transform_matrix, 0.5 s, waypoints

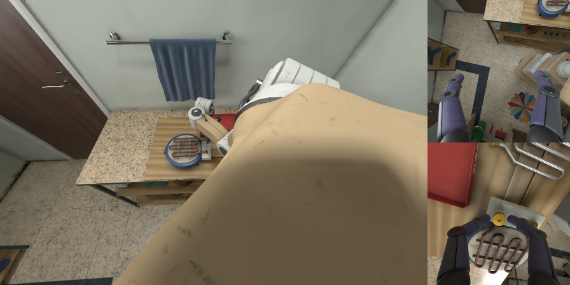R 322 -481 126, 0 0 -100, -72 70 0, 31, tips 0 -24 146, 0 23 146. L 300 275 593, 38 -20 -90, -71 -69 -15, 126, tips 0 75 146, 0 -74 147. Base. Head -63 55. Camera 70 -64 787, 25 -51 -82, -89 -46 2
right matrix: -0.695 -0.719 -0.004 0.322 -0.719 0.695 0.001 -0.481 0.002 0.003 -1.000 0.126; gripper: 0.031; thumb: 0.000 -0.024 0.146; index: 0.000 0.023 0.146
left matrix: 0.592 -0.709 0.384 0.300 -0.697 -0.689 -0.198 0.275 0.405 -0.150 -0.902 0.593; gripper: 0.126; thumb: 0.000 0.075 0.146; index: 0.000 -0.074 0.147
base: 0.000 0.000 0.000
head: -1.098 0.962

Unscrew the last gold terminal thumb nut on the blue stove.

right matrix: -0.696 -0.718 -0.005 0.322 -0.718 0.696 -0.001 -0.482 0.004 0.003 -1.000 0.125; gripper: 0.002; thumb: 0.000 0.015 0.126; index: 0.000 -0.027 0.116
left matrix: 0.592 -0.709 0.384 0.300 -0.697 -0.689 -0.199 0.275 0.405 -0.150 -0.902 0.593
head: -1.096 0.961
